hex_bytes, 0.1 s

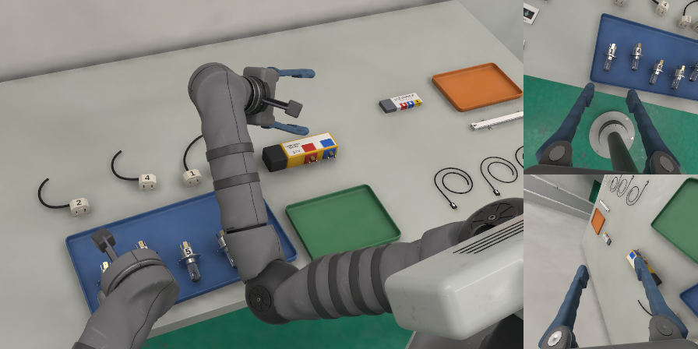R 148 832 957, 65 52 56, -4 75 -66, 93. L -132 948 568, -16 89 43, 89 -7 46, 65. Camera 1056, 6 74 67, 100 -8 0

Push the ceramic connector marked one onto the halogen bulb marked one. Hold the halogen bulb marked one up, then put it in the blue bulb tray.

8197BD7DA9CD8B062C50481B7EA85E7CC92682FBAF
